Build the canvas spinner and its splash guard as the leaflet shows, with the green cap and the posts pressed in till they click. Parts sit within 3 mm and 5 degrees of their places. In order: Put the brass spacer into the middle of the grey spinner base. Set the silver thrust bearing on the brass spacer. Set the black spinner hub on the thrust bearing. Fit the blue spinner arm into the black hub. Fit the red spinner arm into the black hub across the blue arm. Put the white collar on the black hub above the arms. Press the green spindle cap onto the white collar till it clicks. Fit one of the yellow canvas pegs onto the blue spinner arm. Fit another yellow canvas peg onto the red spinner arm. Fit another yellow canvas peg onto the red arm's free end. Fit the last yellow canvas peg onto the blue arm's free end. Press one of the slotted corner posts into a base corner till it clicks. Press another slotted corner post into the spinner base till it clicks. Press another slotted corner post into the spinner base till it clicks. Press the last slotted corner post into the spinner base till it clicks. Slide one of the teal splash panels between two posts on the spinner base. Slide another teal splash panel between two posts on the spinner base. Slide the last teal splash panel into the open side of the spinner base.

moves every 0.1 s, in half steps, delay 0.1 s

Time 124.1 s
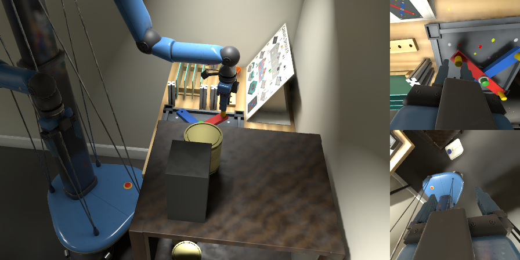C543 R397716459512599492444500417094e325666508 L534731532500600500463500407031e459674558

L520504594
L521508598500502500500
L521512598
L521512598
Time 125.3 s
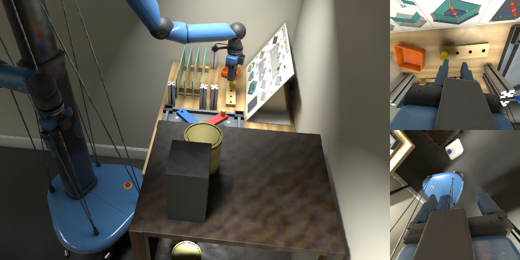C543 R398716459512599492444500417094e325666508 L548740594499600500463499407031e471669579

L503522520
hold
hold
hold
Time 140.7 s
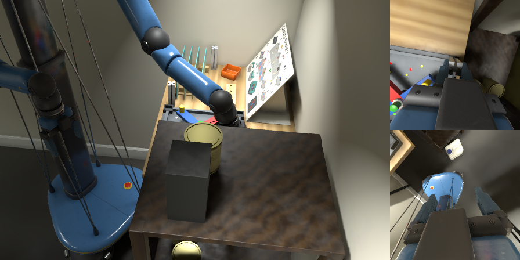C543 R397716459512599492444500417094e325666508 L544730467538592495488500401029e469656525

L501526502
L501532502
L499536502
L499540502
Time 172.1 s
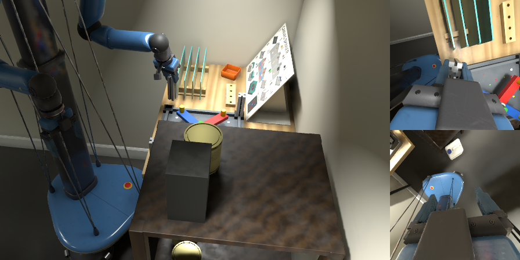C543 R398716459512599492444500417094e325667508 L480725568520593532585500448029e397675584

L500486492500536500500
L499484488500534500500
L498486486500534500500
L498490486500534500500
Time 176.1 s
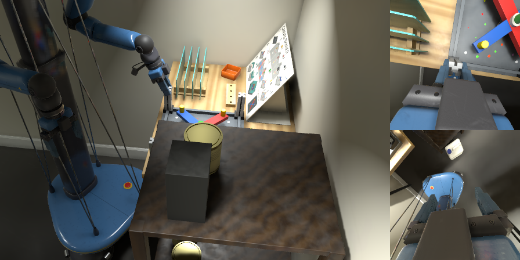C543 R397716459512599492444500417094e325666508 L477730553538592495488500401029e384668591

L502526501
L500530500
L500534500
L504502499500500500500
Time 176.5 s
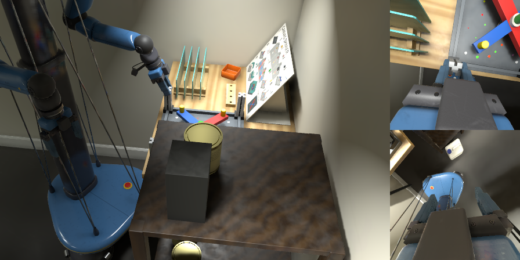C543 R397716459512599492444500417094e325666508 L477731553539592495488500401029e384668591

L502502499501500502500
hold
hold
hold
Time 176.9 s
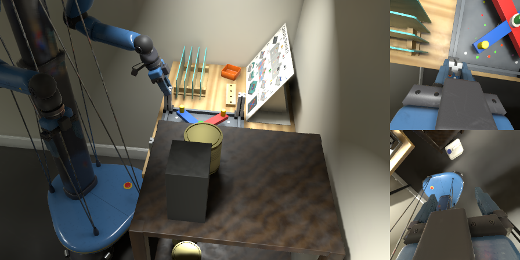C543 R398716459512599492444500417094e325667508 L477731553539592495488500401029e383667592

hold
L502502499499500502516
L500502500
hold
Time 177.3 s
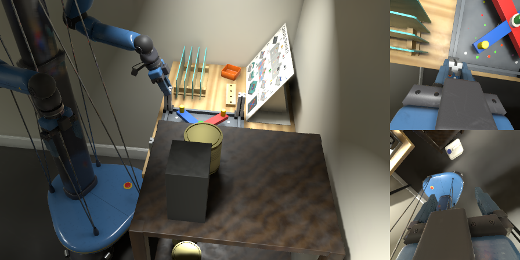C543 R397716459512599492444500417094e325667508 L477731553539592495488500401029e383668591

hold
L500500500501500502500
hold
hold
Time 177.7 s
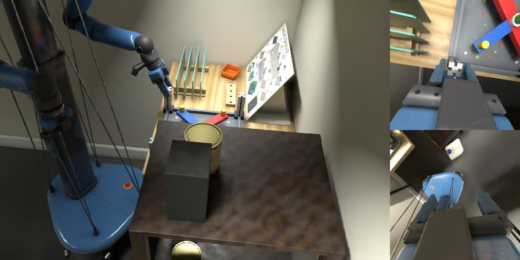C543 R398716459512599492444500417094e325667508 L477731553538592495488500401045e383668591

L500480500
L500456500500500500497
L503440503501492502500
L509434510499482504500
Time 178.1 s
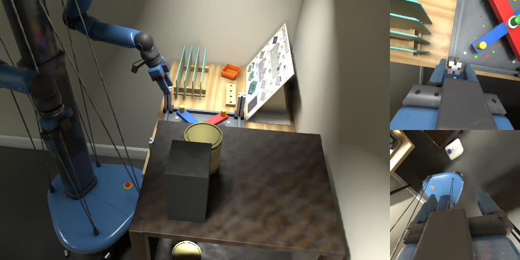C543 R398716459512599492444500417094e325666508 L477726553538592495488500401045e383668591

L521442515500474506500
L532456519502468506492
L545466523502466506500
L555472527500466506500
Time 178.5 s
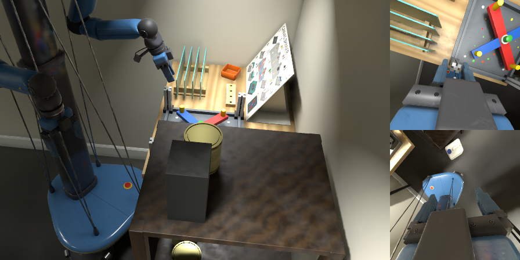C543 R397716459512599492444500417094e325667508 L481713556535594502506500400034e388671586

L562476531500466506500
L564482533500466506500
L561488536497466505500
L555492537497466505500
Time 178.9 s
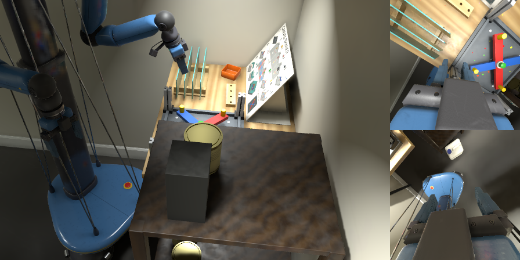C543 R398716459512599492444500417094e325666508 L494708562529595509532500405034e404678576

L545494540498466507500
L536496542497466505500
L522500544499466504500
L508502546499468504500
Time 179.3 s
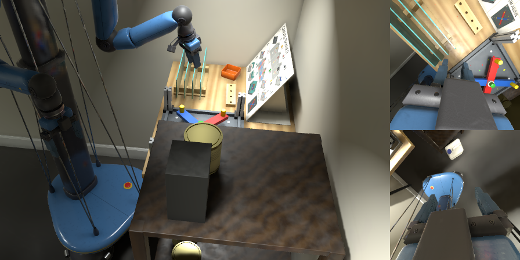C543 R398716459512599492444500417094e325666508 L505707571522597514556499417034e419681571

L492502550497468503500
L479504553495466503500
L469506556495466505500
L461506558497466505500
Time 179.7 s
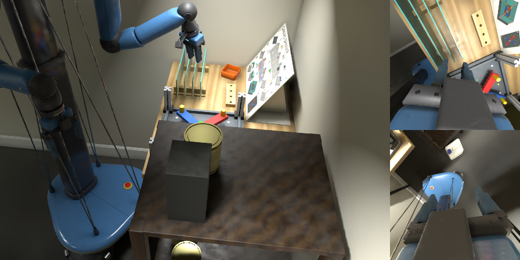C543 R398716459512599492444500417094e325666508 L504708582515598515575499434034e421681570

R500500500 L455506557497466503500
L453506558495466503500
L455506559495466503500
L461508558497466503500
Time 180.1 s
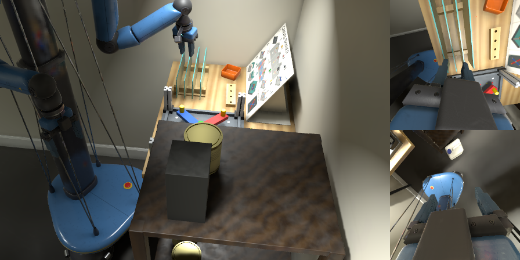C543 R398716459512599492444500417094e325667508 L495709595507599514590500456034e418681568

L471508555496466501500
L483510554494468502500
L495516551497476503500
L504522547499484502500
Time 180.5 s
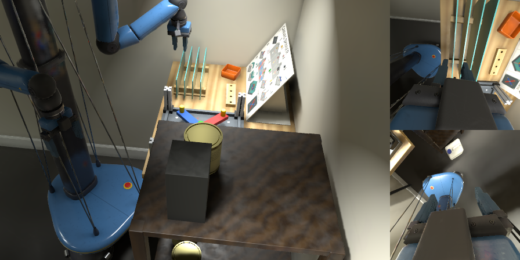C543 R397716459512599492444500417094e325666508 L488711608503599511598499480034e420681567

L506516531500492500500
L503506512
hold
hold
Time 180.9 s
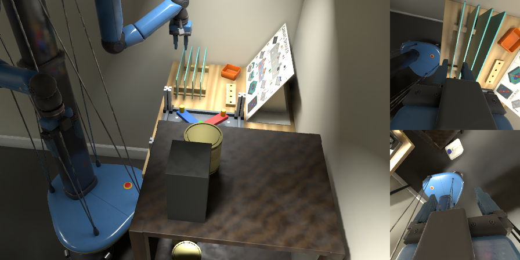C543 R398716459512599492444500417094e325666508 L489715615501599510599500488034e423681568

hold
L499508498492500500484
L499518496482500503500
L499534498484500502500
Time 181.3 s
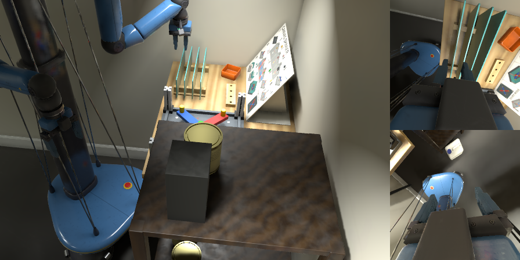C543 R397716459512599492444500417094e325666508 L489715614501600508599500488034e423681569

L499550498492500500500
L499558498
L499560498500500500500
L499562498
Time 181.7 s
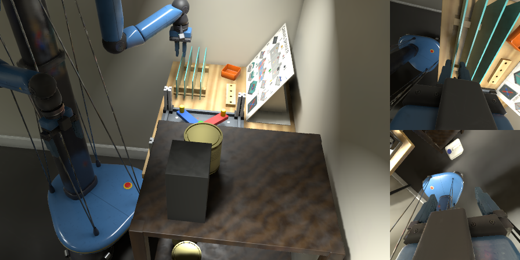C543 R398716459512599492444500417094e325666508 L489725614500600500599500488018e424681569

L500562500
L501562502
L501560502
L500554500
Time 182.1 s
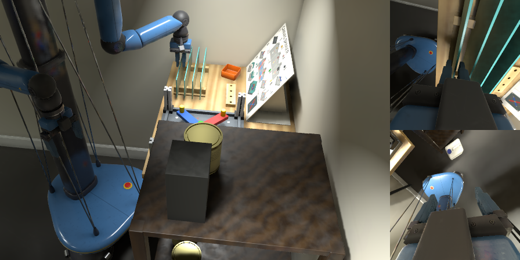C543 R398716459512599492444500417094e325666508 L489739614500600500599500488018e423681568

L500546500
L500526500
L500506500
hold
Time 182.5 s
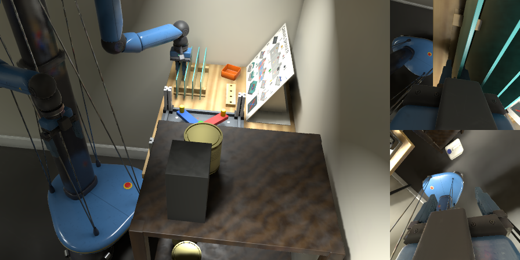C543 R398716459512599492444500417094e325666508 L489749614500600500599500488018e423681568

L500500500500500500482
hold
L500498500
hold
hold
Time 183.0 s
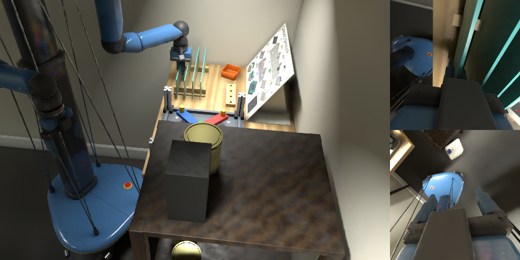C543 R398716459512599492444500417094e325666508 L489749614500600500599500488008e423681568

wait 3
L500472500
L500444500
L500420500
L499404498
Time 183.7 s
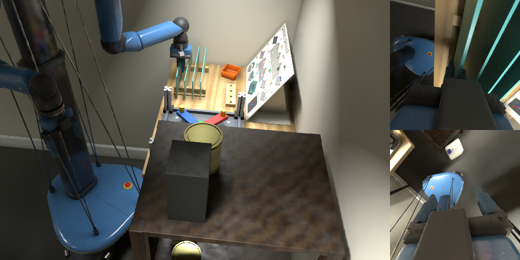C543 R398716459512599492444500417094e325666508 L489743614500600500599500488008e423681568

L502402493
L507412488
L520432472
L532454457
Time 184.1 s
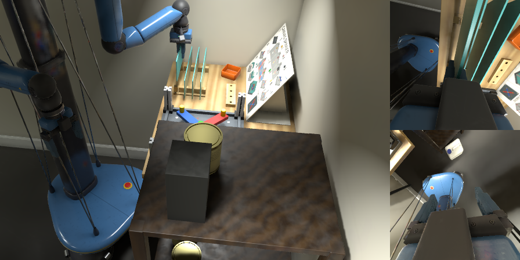C543 R397716459512599492444500417094e325666508 L489723612500600501599500488008e424681569

L547472440
L562484428
L572492426
L576496428
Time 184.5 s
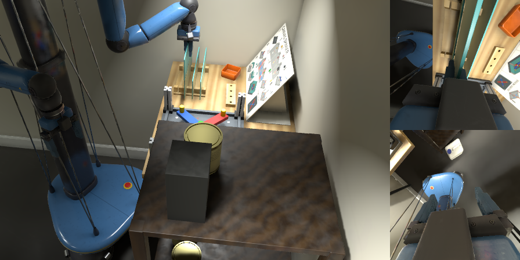C543 R398716459512599492444500417094e325666508 L499715600500600501599500488008e428681571

L576496428
L577496429
L572496426
L568496420
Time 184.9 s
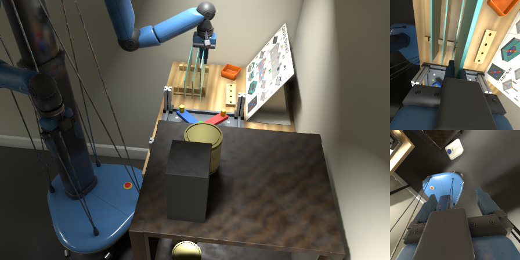C543 R398716459512599492444500417094e325666508 L516715583500600501599501488008e440680572

L561494416
L553494410
L541496405
L533496403
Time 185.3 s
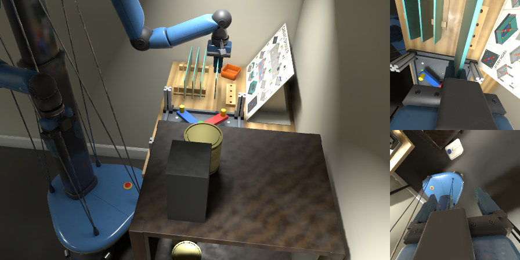C543 R398716459512599492444500417094e325666508 L529714565500600501599500488008e452677569

L528494400
L523494399
L521496399
L521496399
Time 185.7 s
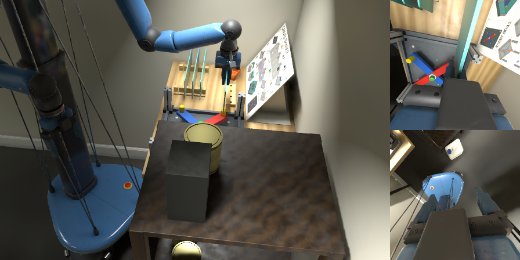C543 R398716459512599492444500417094e325666508 L535713542500600501599500488008e460674561

L523494399
L530494401
L537496406
L541500413
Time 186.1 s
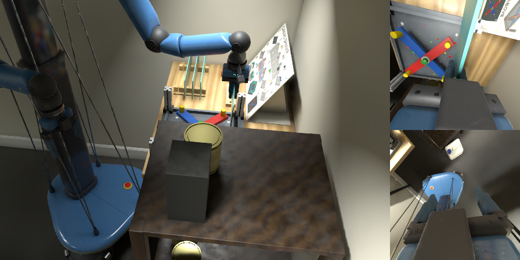C543 R398716459512599492444500417094e325666508 L541712520500600501599500488008e469668551

L533510438
L522518463
L509514485
hold
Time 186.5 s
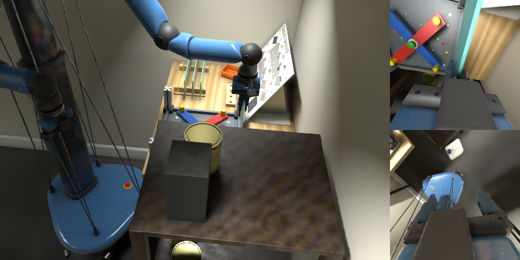C543 R398717459512599492444500417094e325666508 L548715505500600501599501488008e477660543

hold
L501498502
hold
L500500500
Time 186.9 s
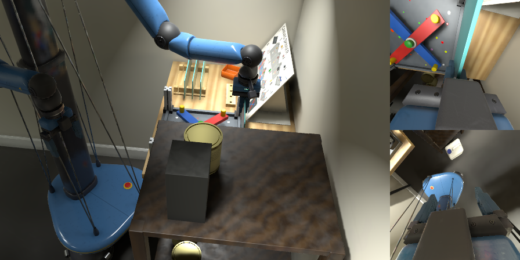C543 R397716459512599492444500417094e325666508 L548715505500600500599500488008e478660542

L498504501
L498506501
L499508502
L501508502
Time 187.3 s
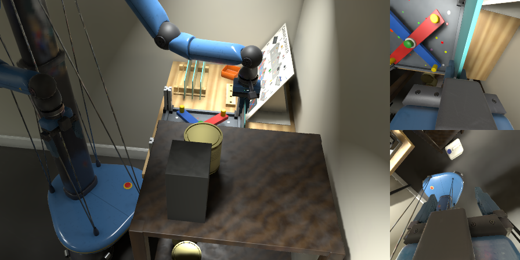C543 R398716459512599492444500417094e325666508 L548716505500600501599500488008e477660542

L500508500
L500508500
L500508500
L500506500
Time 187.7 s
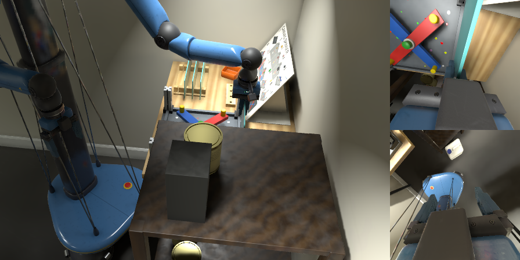C543 R398716459512599492444500417094e325666508 L548718505500600501599500488008e477660543

hold
hold
hold
hold
L498514501
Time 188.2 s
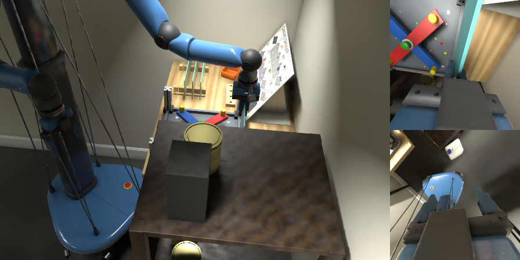C543 R398716459512599492444500417094e325666508 L548719505500600501599500488008e477660543

L498530501
L500540500
L500546500
L500548500
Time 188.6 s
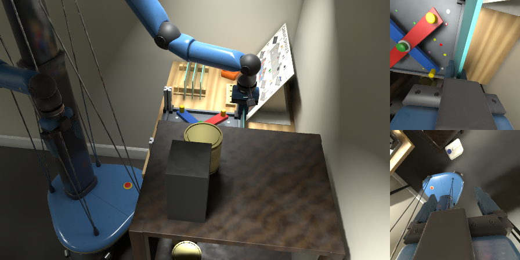C543 R398716459512599492444500417094e325666508 L548725505500600501599500488008e478659542

L500548500
L500546500
L500544500
L500538500
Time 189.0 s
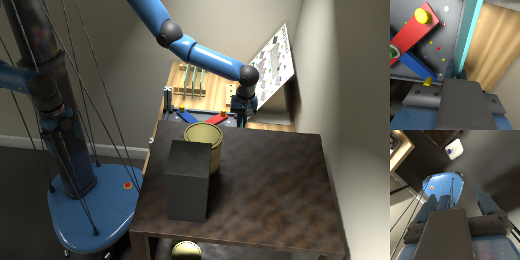C543 R398716459512599492444500417094e325666508 L548736505500600501599500488008e480657541

L500528500
L500514500
hold
hold
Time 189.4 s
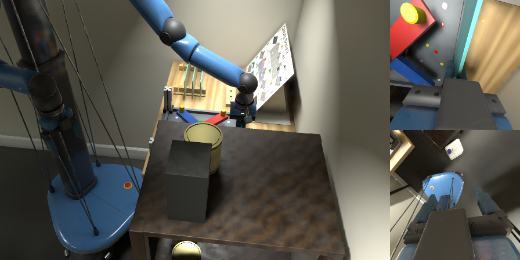C543 R398716459512599492444500417094e325666508 L548743505500600501599500488008e482655540

L500500500500500500510
hold
hold
hold
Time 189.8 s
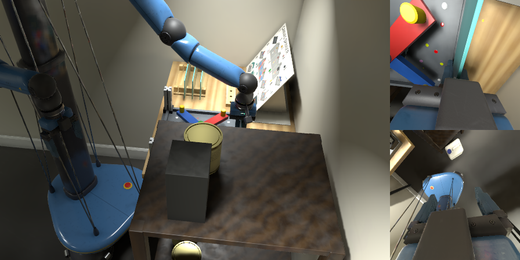C543 R398716459512599492444500417094e325666508 L548743505500600501599500488018e482655540

L500494500
L500470500
L498442501
L498420501
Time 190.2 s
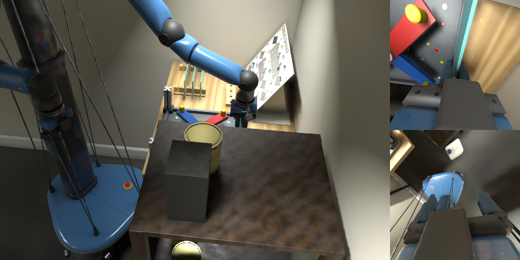C543 R398716459512599492444500417094e325666508 L548738505500600501599500488018e481656541

L497410505500500500510
L488432526
L479464553502500501516
L471484578506500500500
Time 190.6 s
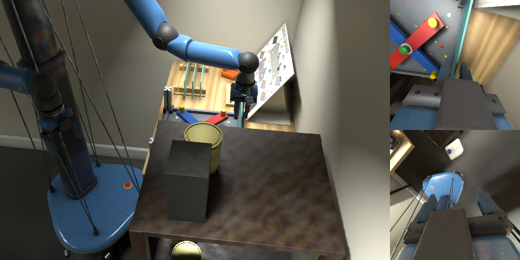C543 R398716459512599492444500417094e325666508 L546722509501600500599499488033e476662544

L466492591510500499500
L461498597510500499500
L461498597510500499500
L462500599512500499500
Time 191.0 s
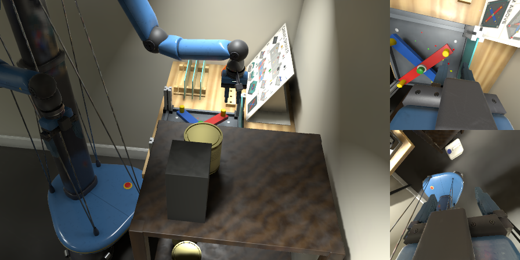C543 R398716459512599492444500417094e325667508 L539721529501600507599499488034e466670553

L464502598512500499500
L463504596513500501500
L463504596513500501500
L463504596510500499500
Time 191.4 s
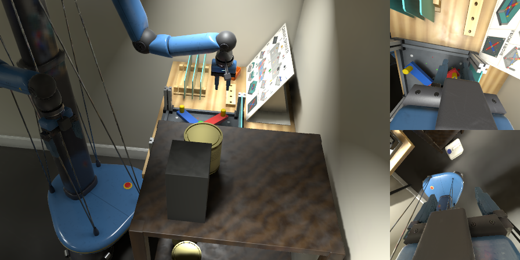C543 R398716459512599492444500417094e325667508 L531721550502599515599500488034e455676562

L463504596510500499500
L463504596512500499500
L463504596512500499500
L463504596512500499500
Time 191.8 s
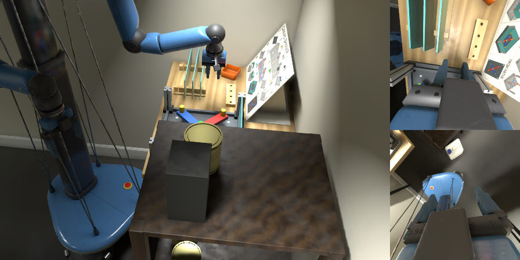C543 R398716459512599492444500417094e325666508 L523722572503597523599500487034e444679567

L463506596512500499500
L463506596512500499500
L464506594510500499500
L463510594510500499500
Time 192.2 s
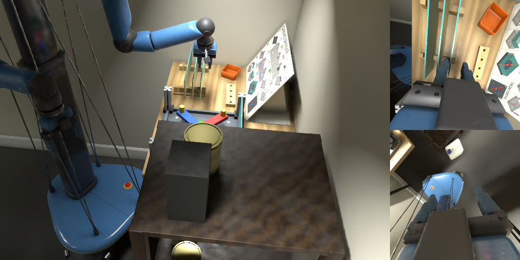C543 R398716459512599492444500417094e325666508 L515723593504595530599500487034e435681570

L464512592510500499500
L470516576
L479516555
L489512530502500499500
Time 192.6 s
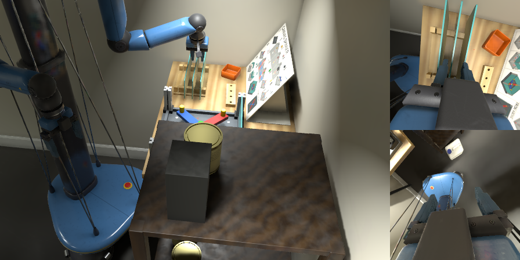C543 R397716459512599492444500417094e325666508 L507726612504594535599500487034e429681571

hold
hold
L502498499
hold
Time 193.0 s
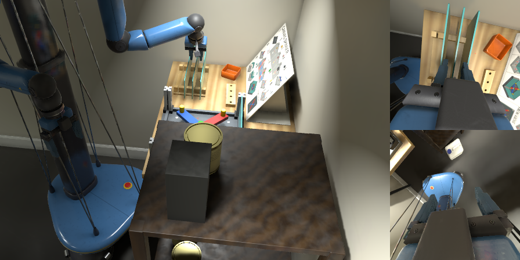C543 R398716459512599492444500417094e325666508 L507727614504593536599500487034e428681571

hold
L500506500494498500484
L499514498486498502500
L501526498486500502500
L501538498490500501500
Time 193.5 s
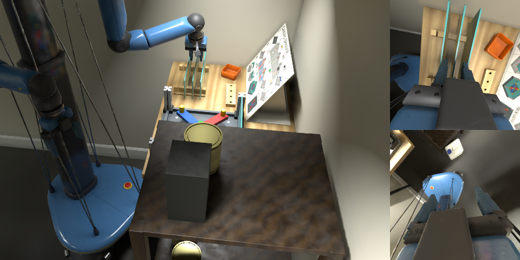C543 R397716459512599492444500417094e325666508 L507729614504595531599500488034e429681571

L500548500494500502500
L498552501
L500548500
L499540498
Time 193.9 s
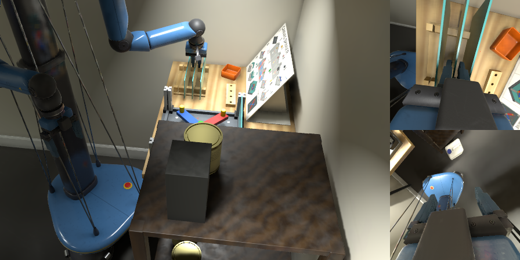C543 R398716459512599492444500417094e325666508 L507739614503597526599500488018e430681572

L500522500
hold
hold
L500498500499500498482
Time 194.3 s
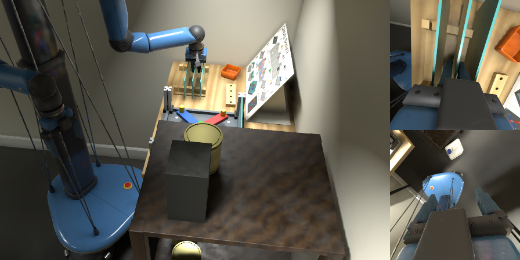C543 R398716459512599492444500417094e325666508 L507744614503597526599500488018e430681572

hold
hold
hold
hold
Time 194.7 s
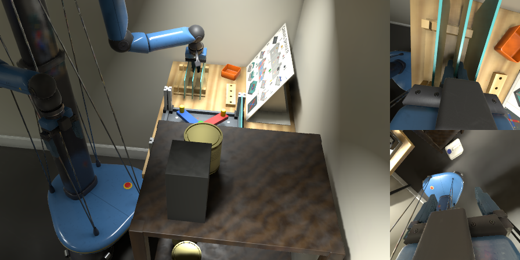C543 R398716459512599492444500417094e325666508 L507744614504597526599499488008e430681572

hold
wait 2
L500474500
L500444500
L500418500
